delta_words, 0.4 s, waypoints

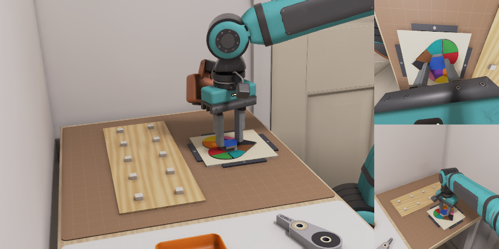R 72 430 1012, 0 100 0, -88 0 -48, 38. Camera 457, -2 36 93, 100 5 0

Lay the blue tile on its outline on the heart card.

R right 1 near 1 cw 1 close 3
